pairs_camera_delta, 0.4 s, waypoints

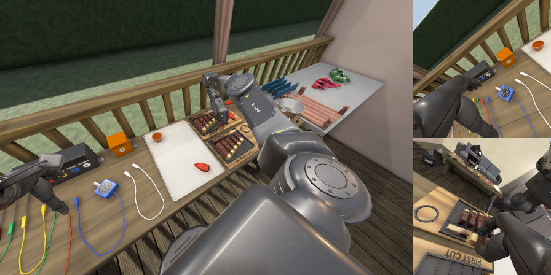R 83 -86 754, 3 74 67, 42 60 -68, 12, tips 15 32 124, 24 60 125, 6 60 126, -10 43 56, -22 42 51. L -384 140 362, -3 65 76, 65 59 -48, 96, tips 15 12 123, 21 -106 124, 4 -106 125, -13 -107 122, -28 -104 102. Base. Head -41 47. Camera 612, 3 -65 -76

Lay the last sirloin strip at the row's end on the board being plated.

R: position x=+69 y=+16 z=-11 rotation rx=-3.6 ry=+30.4 rz=+35.5 grip=-12 thumb thumb_x=+1 thumb_y=+12 thumb_z=-4 index index_x=-1 index_y=-5 index_z=-1 middle middle_x=-1 middle_y=-6 middle_z=-2 ring ring_x=+0 ring_y=+0 ring_z=+0 little little_x=+1 little_y=-1 little_z=+1 | L: position x=+1 y=+0 z=+0 thumb thumb_x=+0 thumb_y=+0 thumb_z=+0 | base forward=+0 left=+0 turn_left=+0.0 | head pan=+0.1 tilt=+0.0
